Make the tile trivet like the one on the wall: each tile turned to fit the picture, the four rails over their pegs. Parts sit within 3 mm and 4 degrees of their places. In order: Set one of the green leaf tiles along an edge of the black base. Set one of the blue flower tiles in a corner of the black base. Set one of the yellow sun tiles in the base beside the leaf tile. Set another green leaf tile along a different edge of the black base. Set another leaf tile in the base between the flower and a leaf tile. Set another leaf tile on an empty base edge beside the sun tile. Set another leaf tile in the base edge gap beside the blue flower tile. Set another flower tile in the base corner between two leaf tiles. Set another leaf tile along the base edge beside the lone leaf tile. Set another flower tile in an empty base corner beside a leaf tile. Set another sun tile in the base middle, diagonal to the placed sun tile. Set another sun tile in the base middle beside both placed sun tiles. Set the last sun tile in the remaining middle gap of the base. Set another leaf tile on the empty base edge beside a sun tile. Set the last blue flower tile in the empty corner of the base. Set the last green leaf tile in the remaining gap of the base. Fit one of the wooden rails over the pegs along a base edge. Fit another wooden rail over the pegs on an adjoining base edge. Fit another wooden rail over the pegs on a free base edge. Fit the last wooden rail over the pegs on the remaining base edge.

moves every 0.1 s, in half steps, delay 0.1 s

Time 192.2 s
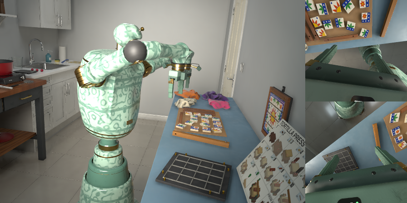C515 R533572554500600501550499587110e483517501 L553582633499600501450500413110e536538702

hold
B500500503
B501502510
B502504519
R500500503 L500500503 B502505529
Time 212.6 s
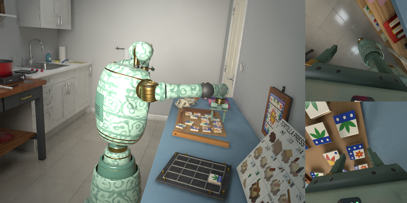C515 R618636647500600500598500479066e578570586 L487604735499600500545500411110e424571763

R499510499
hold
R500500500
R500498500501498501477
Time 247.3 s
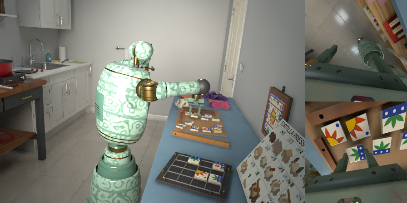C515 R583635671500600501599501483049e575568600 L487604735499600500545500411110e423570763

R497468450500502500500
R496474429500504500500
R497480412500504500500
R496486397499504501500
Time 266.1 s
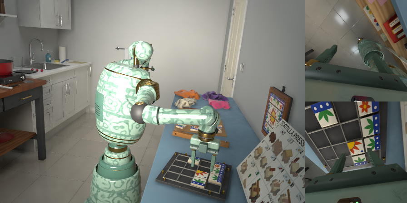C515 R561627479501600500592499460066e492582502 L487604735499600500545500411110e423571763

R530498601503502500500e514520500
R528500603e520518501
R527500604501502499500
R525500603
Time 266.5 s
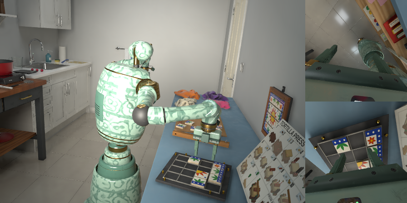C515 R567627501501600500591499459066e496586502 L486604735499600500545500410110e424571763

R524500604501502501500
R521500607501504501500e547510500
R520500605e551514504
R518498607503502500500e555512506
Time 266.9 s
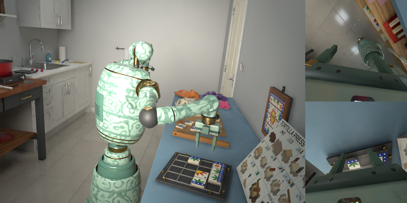C515 R571627521501600500590499457066e502587502 L487604735499600500545500411110e424571763

R515498607503502500500
R512500606
R511502605503502500500
R510500606
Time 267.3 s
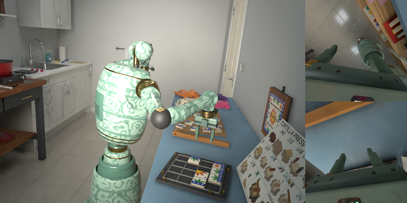C515 R574627544500600500590500456066e516587504 L486604735499600500545500411110e423571763

R507498606501502499500
R505498608503502500500
R503498608503502500500
R501500606503504500500
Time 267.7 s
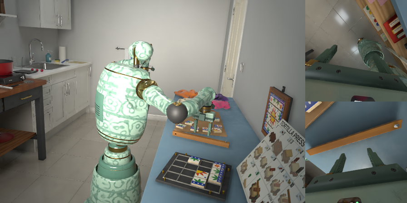C515 R576627571500600500589500454066e538577511 L487604735499600500545500411110e423571763

R498500606e589440559
R497500607501502501500e583440573
R497498605e578448580
R495500606503502500500e572460588
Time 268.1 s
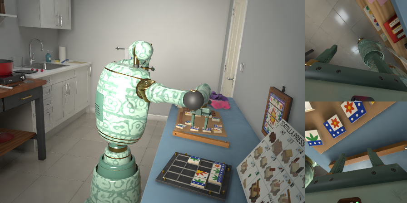C515 R576627591500600500588500453066e553567522 L487604735499600500545500411110e423570763

R494500607503504500500
R490504606
R488506604503502500500
R487508594
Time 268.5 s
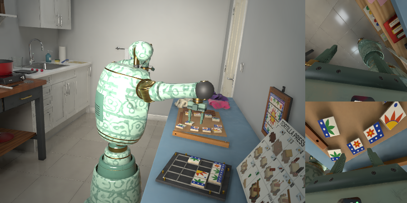C515 R573628617499600500587500451066e570559548 L487604735499600500545500411110e424571763

R489510582501502499500
R491512566501504499500
R493510554
R495506535
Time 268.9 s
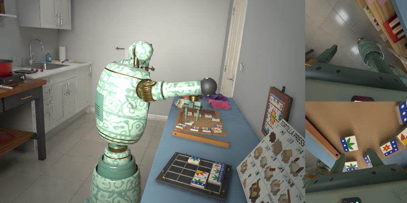C515 R571630632500600500586500449066e574560561 L487604735499600500545500411110e424571763

R497506520
hold
hold
R500498500
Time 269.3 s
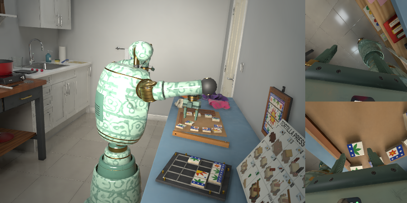C515 R570631637500600500586500449066e576560566 L487604735499600500545500411110e423571763

hold
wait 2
R499512499
R499524499
R499528501
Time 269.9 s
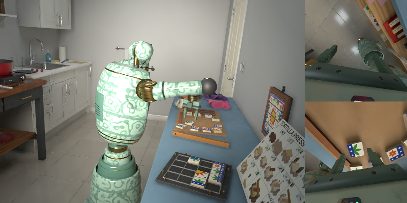C515 R570632637500600501586500449066e576561566 L487604735499600500545500411110e423571763

R499526501
R499518499
R500510500
hold
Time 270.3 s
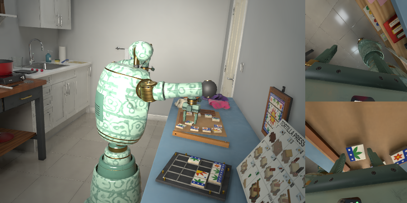C515 R570638637500600501586500449066e577564567 L487604735499600500545500411110e423571763

hold
R499500499500500500477
hold
hold
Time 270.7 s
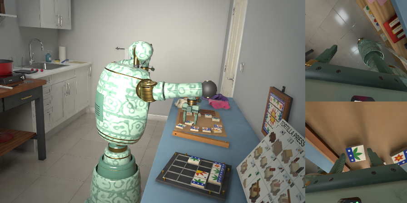C515 R570638638500600501586500449049e577564567 L487604735499600500545500411110e423571763

hold
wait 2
R500486500500500500490e497484500
R500474497
R500466486500506500500
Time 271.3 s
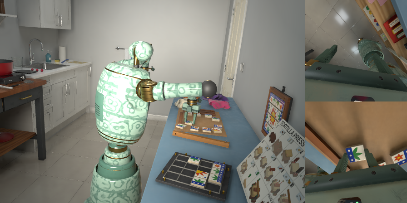C515 R570637637500600501586501449049e576563567 L487604735499600500545500411110e423570763

R501466472500514500500
R506468451500520500500
R509474428500526500500
R511480407500530500500
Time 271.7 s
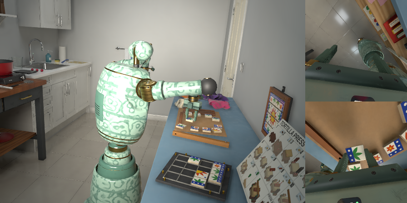C515 R571630631500600501581501441049e574560559 L487604735499600500545500411110e423570762

R509486396499528501500
R506492390499528501500
R507496391497530500500
R506498390497530500500
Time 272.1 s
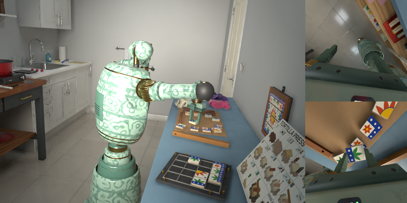C515 R574627606500600502564501423049e561564531 L487604735499600500545500411110e423570762

R506498390499528499500
R505500388497528500500
R502500388499530501500
R500500390499530501500
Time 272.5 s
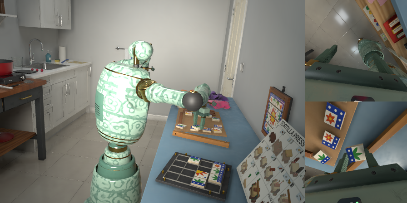C515 R575627585500600501548501412049e547571517 L487604735499600500545500411110e423570762

R500500390497530500500e412564456
R499500388497530500500
R499500388497528500500
R496498388497528500500
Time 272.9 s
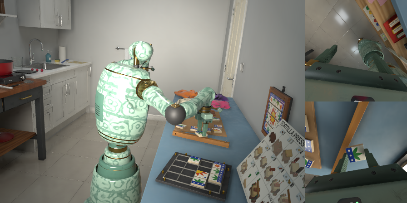C515 R575627561500600502527502404049e527584506 L487604735499600500545500410110e423571763

R493498385497530500500e425520485
R492500387497530500500e435508490
R492502387497530500500e444498493
R492504387499530501500
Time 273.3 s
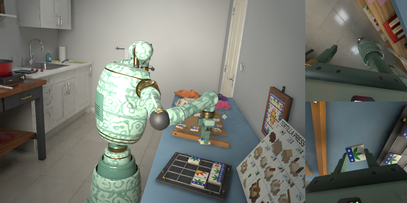C515 R574627537501600502505502400049e511589503 L487604735499600500545500411110e423571763

R490508391499530501500
R489512398497530500500
R490512413497528500500e475490499
R491512429497528500500e482490498
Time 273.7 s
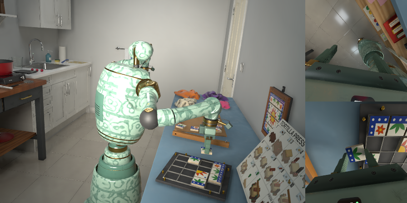C515 R572629514501600502482502402049e501588502 L487604735499600500545500411110e423571763

R493510446499526499500e487502501
R495510463499520499500
R498506477499512501500
hold
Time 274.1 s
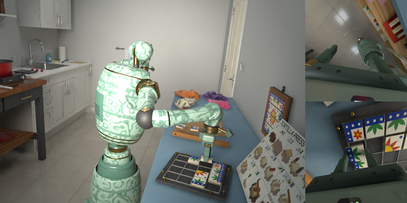C515 R570632501501600501463501407049e498588502 L487604735499600500545500411110e423571763

hold
R500500500
R500500500
hold
hold
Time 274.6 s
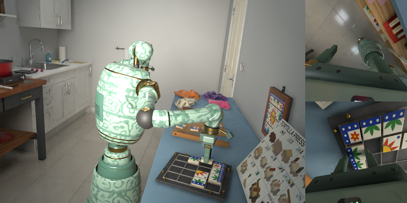C515 R570632500500600500462501407049e498588502 L487604735499600500545500411110e423571763

R499506501
R499516501
R500518500
R500516500
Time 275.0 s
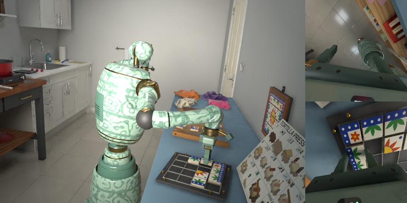C515 R570634500500600500462500407049e498588502 L487604735499600500545500411110e424571763

R500512500
R499510501
hold
hold
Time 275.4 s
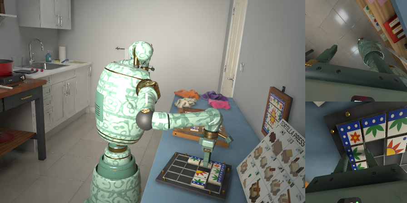C515 R570637500501600500462501407049e498589502 L487604735499600500545500411110e423571763

hold
R500500500500500500510
R500500500500500500507
hold
hold
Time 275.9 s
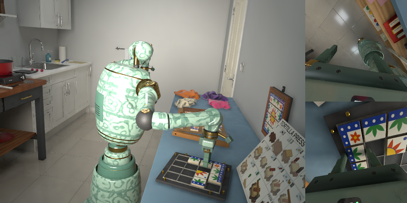C515 R570637501501600501462501407056e498590502 L487604735499600500545500411110e423571763

hold
hold
R499486499
R499474501500500500510
R501470513
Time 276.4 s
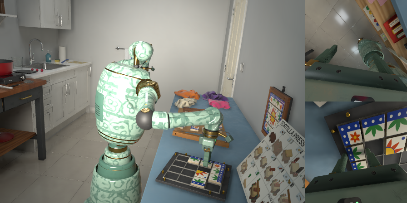C515 R570635500501600500462501407061e498589502 L487604735499600500545500411110e423571763

R506472527500498500500
R510476548500496500500e516500499
R515480571500494500500e523504501
R519486590500494500500e535500500
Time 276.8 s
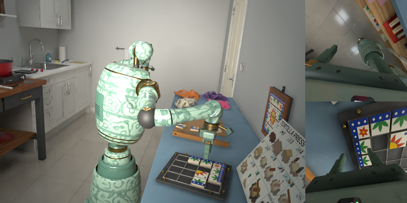C515 R572629509501600500464501407066e499587502 L487604735499600500545500411110e423571763

R521490601500494500500e541502503
R524492607501494499500e555504506
R522496608503494500500
R521500607501494501500
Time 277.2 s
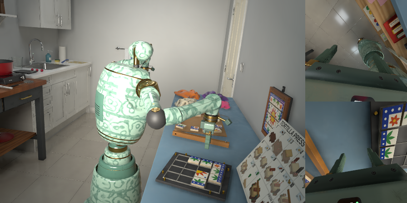C515 R577627534501600500469500405066e512587503 L487604735499600500545500411110e423571763

R522500608501494501500
R522500608503494500500
R521498607
R522498608501494499500
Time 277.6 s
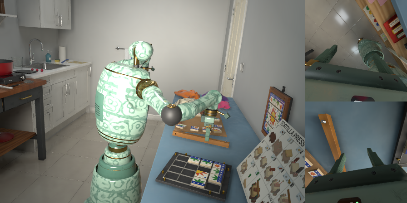C515 R582627558500600500473500404066e530581507 L487604735499600500545500411110e423571763

R522500605501494499500
R522500608503494500500
R522500608503494500500
R522504605503494500500e581452569
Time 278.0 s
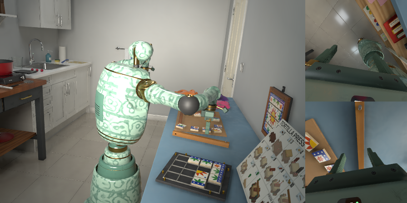C515 R586627578500600500477500403066e545573515 L487604735499600500545500411110e423571763

R524506604503494500500e576456577
R523508597501494499500
R517510583501494499500
R515510566503496500500
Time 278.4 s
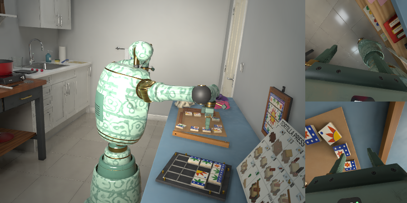C515 R591629602500600500482500402066e564564535 L487604735499600500545500411110e424571763

R511508550503496500500
R509506536
R505504520501498499500
R503502509
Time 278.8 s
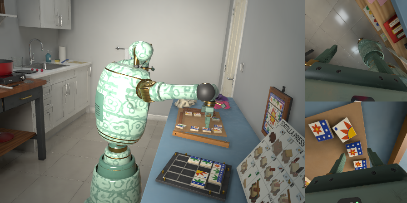C515 R592631610500600500484500401066e568563542 L487604735499600500545500410110e424571763

hold
hold
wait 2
R500510500
R500522500
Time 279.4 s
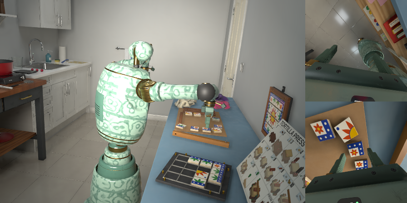C515 R593631611500600501484501401066e568563543 L487604735499600500545500411110e423571763

R501526499
R501522499
R500516500
R500510500
